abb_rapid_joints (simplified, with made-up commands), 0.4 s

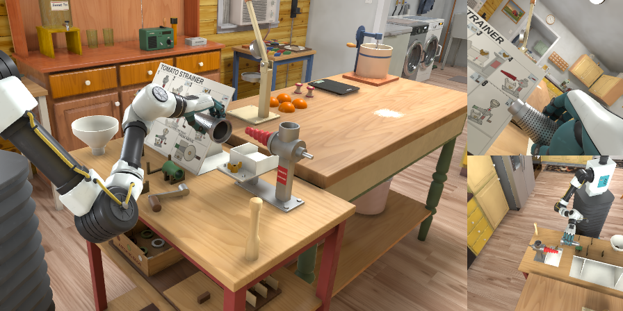R joints 4 37 119 -10 -65 46, 501 -441 190, 46 -30 -84, 74 -39 55, 36, tips 15 20 124, 22 71 125, 4 72 125, -13 73 122, -28 72 109. Torso joints 378. Base. Camera -540 -807 620, 87 24 -43, 29 -96 4
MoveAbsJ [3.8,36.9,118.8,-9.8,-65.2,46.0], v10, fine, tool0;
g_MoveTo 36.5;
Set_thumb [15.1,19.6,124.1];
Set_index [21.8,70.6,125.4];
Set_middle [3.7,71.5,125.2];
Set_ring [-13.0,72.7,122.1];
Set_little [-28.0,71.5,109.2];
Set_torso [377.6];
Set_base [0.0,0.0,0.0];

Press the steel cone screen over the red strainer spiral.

MoveAbsJ [6.3,44.6,111.5,11.2,-52.7,33.6], v300, fine, tool0;
g_MoveTo 21.5;
Set_thumb [14.6,63.0,107.0];
Set_index [20.0,48.0,118.0];
Set_middle [4.2,58.0,120.6];
Set_ring [-11.9,64.8,119.8];
Set_little [-28.2,68.6,109.0];
Set_base [-0.1,0.0,0.0];
